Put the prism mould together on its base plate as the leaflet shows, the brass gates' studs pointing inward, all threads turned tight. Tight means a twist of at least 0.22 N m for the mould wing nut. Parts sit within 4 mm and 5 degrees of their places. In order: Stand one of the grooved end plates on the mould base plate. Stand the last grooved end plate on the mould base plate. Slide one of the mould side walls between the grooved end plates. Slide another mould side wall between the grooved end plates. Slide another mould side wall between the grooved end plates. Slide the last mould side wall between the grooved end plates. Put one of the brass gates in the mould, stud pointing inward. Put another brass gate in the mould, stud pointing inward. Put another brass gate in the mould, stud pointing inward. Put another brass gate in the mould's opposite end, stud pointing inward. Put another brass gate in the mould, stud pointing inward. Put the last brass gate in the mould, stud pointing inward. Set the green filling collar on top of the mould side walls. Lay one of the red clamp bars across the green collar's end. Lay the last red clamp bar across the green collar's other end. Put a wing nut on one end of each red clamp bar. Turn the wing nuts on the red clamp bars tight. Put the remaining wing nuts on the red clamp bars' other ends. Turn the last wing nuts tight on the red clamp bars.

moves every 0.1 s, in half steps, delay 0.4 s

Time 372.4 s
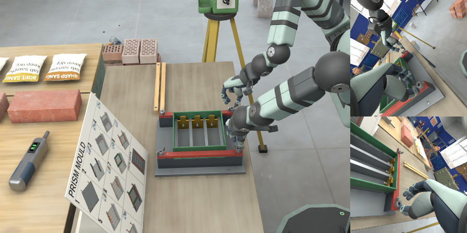C539 R537742564500600500415500552021t512523604i520556605m506556605r492534553e583642580 L538742511501600500521500402021t514477604i520443605m505444605r492466553e582646460

R501496502498402501500e521506573 L504498505503404501500e498486568
R500494500498402501500 L503498503502404499500e483500565
R500498500500400500500 L502500504501400497500e476508583
R499500503500396500500 L500500504501398497500
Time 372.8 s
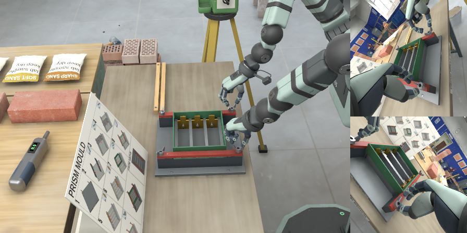C539 R537743565501600500401501490021t512522604i520556605m506556605r492534555e586640603 L538742512501600499577499436021t513477604i520444605m505444605r492466555e588639466

R499500503500394500500 L502502504502396499500
R502498499500394500500 L503502501500394500500
R503498497500394500500 L504500498499394498500
R503500497500396500500 L503500497501396497500
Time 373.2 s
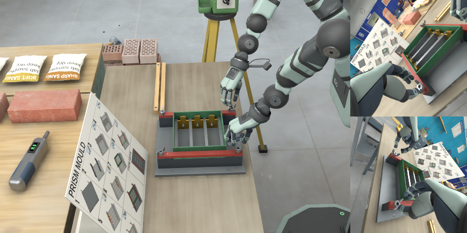C539 R537742564500600500439500421021t512522604i520556605m506556605r492534555e588644618 L538742512501600500599499511021t513477604i519444605m505444605r492466555e586637481

R503500497500426500500 L503502497502424499500
R503500497500466500500 L504502498500466500500
hold
hold
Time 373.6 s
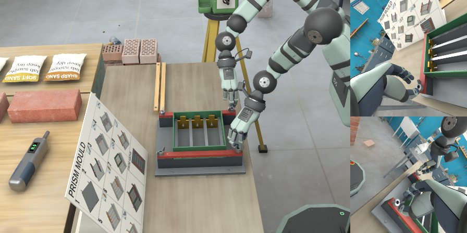C539 R537742565500600500513500401021t512522604i520556605m506556605r492534555e581650617 L538742512500600500563500578021t513477604i519444605m505444605r492466555e585641502

hold
hold
L498500496
R498500496 L498500496
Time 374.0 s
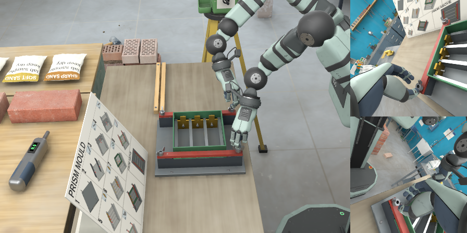C539 R537742565500600500537500407021t512522604i520556605m506556605r492534555e577652612 L538742512500600500542500591021t513477604i519444605m505444605r492466555e582645507

R501498497
hold
hold
hold
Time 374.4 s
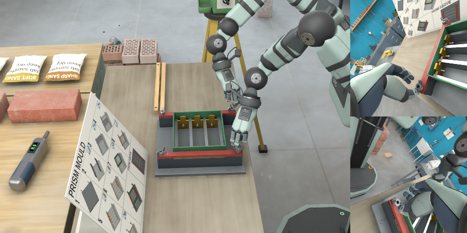C539 R537742565500600500536500407021t512522604i520556605m506556605r492534555e577652612 L538742512500600500542500591021t513477604i519444605m505444605r492466555e582645507

R502514499500496500500 L503514501500492500500
R504528498500490500500t500501500i500499500m500499500 L503530503500484500500t500499500i500501500m500501500
R501534497500488500500t500502500 L501536502500482500500t500496499i500502499m500502499e465540504
R501530497500492500500t501507498i499497499m500497499r500500498 L502532499500486500500t500499500i500502500m500501500e463538494
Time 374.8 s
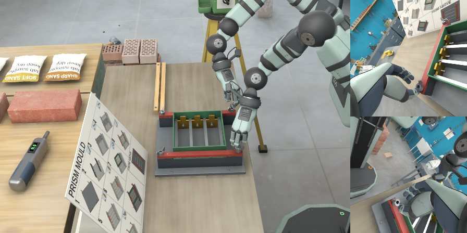C539 R537742565500600500536500407021t512522604i520556605m506556605r492534555e576652612 L538742512500600500542500591021t513477604i519444605m505444605r492466555e582645507

R503518497500510500500t500501500i500498500m500498500r500499500 L503518497500506500500t500497500i500504500m500504500e478518489
R504504498501528502500t500502501i500497501m500496501r500500501 L504504498500526500500t500498501m500499501
R506498500501538502500t500496501r500500501 L504498500501538502500t500497500i500505500m500499500
R504498500500546500500i500495500m500495500 L504498500501546502500t500497500i500505500
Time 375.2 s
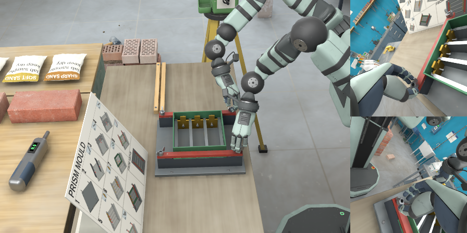C539 R537747565500600500541500409020t512523604i520556605m506556605r492534555e574655610 L538747513500600500534500594019t513476604i519445605m505445605r492466555e578649509

R502498499500568500500t500503499i500497499m500498499 L502498499501568502500t500496500i500501500
R500498500500590500500t501511497i499495498m499495497r500500498 L500498500500592500500i500500499
R500498500500604500500t501518495i499493497m499492496e533482532 L502498499501604502500t500497499i500505498m500502499
R500498500500604500500r500500497 L502496499501604502500t501490496i499510497m500505498r500500498
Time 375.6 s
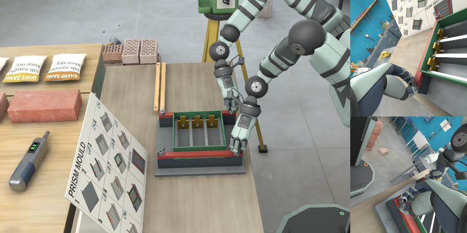C539 R537750565500600500526500403015t513525604i520553606m506552606r492534556e575655613 L538749512500600500547500588015t513474604i520448606m505445605r492466555e577650506

R499498498501598502500t502512497i499495498m500494497 L499496498499600503500t502484494i498514496m500508497
R499498498501594502500i499494498m500493497r500500498 L498496496499596503500t502484494r500500497e509490399
R501498497500592500500i499495499r500500498e498472436 L498496494499590503500t503483493e519488421
R501498497500590500500t502513496r500500498 L498496496499590503500r500500498e516494439
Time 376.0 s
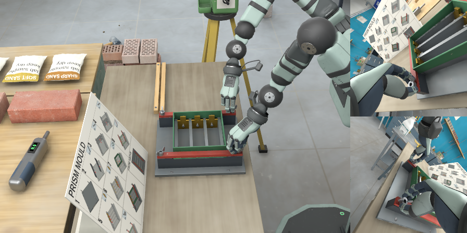C539 R537750565501600500457500410012t512526604i520550605m505551605r492534554e581651620 L538750512501600500593499536014t513472604i520447606m505445605r492466555e579644497

R501500497500590500500t503516495i499494498m499493497r500500498e485486405 L497496497499592503500t501482493r500500498e506510435
R500500496500592500500t503517494i498492497m499492497r500500498e472508414 L496496495501594502500i499510497r500500498
R500500496500596500500r500501498e474516405 L497498497501598502500
R501500497500602500500r500501498 L497498497499604503500m499503499r500500498
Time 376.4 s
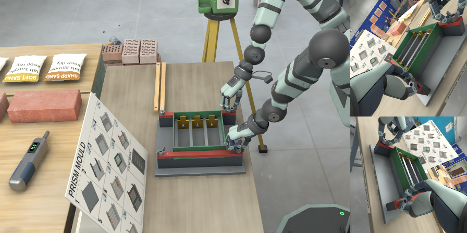C539 R537750565501600500413501450012t512526604i520550605m506551605r492534552e583645612 L538750512501600499597499476011t513472604i520450605m506448604r492466552e581641477

R501500497501606502500 L497498499498608501500
R501502497500606500500 L498500501498608501500
R501502497500608500500t505516494r500501499 L498500501498610501500t499483494i497511496r500499498
R502502499499610498500 L501500502498610501500
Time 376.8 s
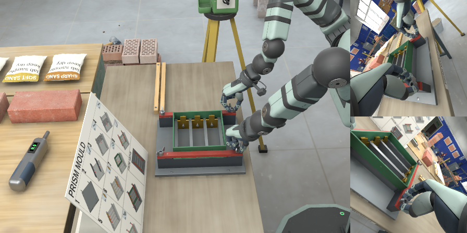C539 R537750565501600500403501524010t511527604i519549605m506550605r492534549e579645593 L538750513500600500552500414010t514472604i521450606m505450603r492466550e581645463

R503502497499600498500t504511496i499495498m499494497 L501500502496600500500t499488496i498508497m500502500r500500499
R503502497499568498500t501503499i500498499m500498499r500499500 L501500502496568500500t500497499i500503499m500501500r500501501
R503498497499530498500t500499500i500500499m501500500r500499501 L503496501497532499500t501501500i501500500m500500499
R503486497499496498500t500499500i500501500m501500500 L503484501499498498500t500501500m500499500
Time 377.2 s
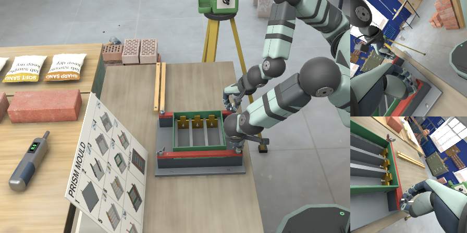C539 R537749565499600500447499585010t511528604i519549605m505551605r492535547e577650574 L538749512499600501476501403009t514471604i521449606m505449603r492466548e574652465

R503472497497474499500t500499500m500501500 L504472498499474498500t500501500i499500500m500499500
R504464498498464501500t500499500i500501500 L504464498498464501500i499500499m500498500
R506466500500456500500t500496500i500504500m500503499r500500501 L504466500498454501500t500503500i499497500m500496500
R503480503500432500500t501496501i500505501m500504500r500499504 L503478501500430500500t499504500i500495500r500500502
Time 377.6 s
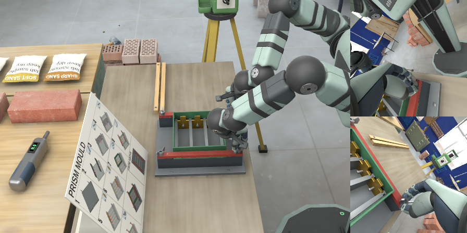C539 R536749565500600501485499599012t511527604i520550605m506552605r492535547e575656567 L538749512500600501439500420011t515472604i522448606m505449604r492466548e569656473

R502494504499408498500r500499505 L501490502501406497500t499504500i499495500m500497501r500500504
R501498502499398498500r500499505 L501496502501398497500t499503500i499498499r500500505
R501498502500396500500t501500500r500500504 L501498502500396500500m501499501r500500504
R502498504498398501500t501500500 L501498502500396500500t499501500r500500503
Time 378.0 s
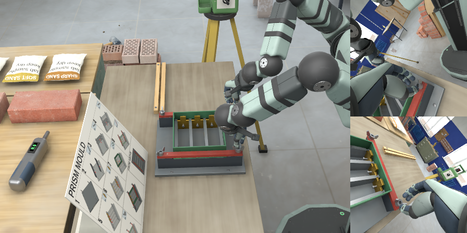C539 R537742564500600500456499590017t511524604i519553605m506554605r492535549e579649571 L538743512499600500467500406015t514474604i521446606m505446604r492466549e575650468

R502498504498400501500 L502496504500398500500
R500498504498398501500e515500615 L500496506502398499500
R500500504500398500500e525496587 L500498506502400499500e509474565
R502498504499400503500e519506574 L502500506502402499500e496492560
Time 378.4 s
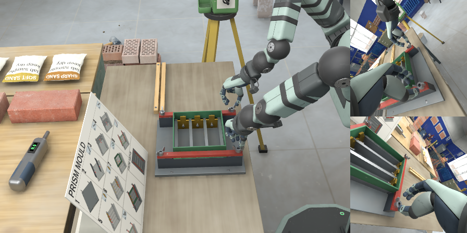C539 R537742564501600501410500544022t512522604i519556606m506557605r492534554e584641584 L538742512501600500532500405021t513477604i520443605m505444605r492467553e584644462

R500496500499402503500 L505500502502402499500e483504563
R498496501500402500500 L503500501500402500500e482506589
R499500503500400500500 L502500504500400500500
R501500502500398500500 L502502504501398497500
